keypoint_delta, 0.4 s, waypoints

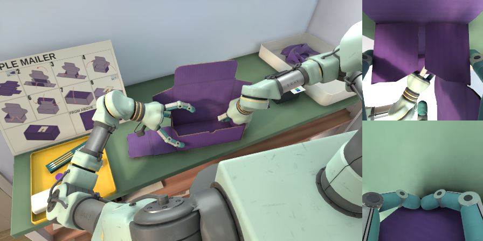R 199 654 628, -7 88 47, -32 42 -85, 8, tips 0 -12 130, 8 2 128, -15 6 131. L 5 582 545, 84 50 20, -45 44 78, 127, tips 0 76 146, 67 -40 145, -52 -30 147. Base. Camera 665, 0 73 69, 100 0 0

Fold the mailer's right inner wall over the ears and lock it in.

R500500500509489524492512478t500487503i514511505m493506502 L500500500495504507504496493t500505500i504497500m495497500 B500500500
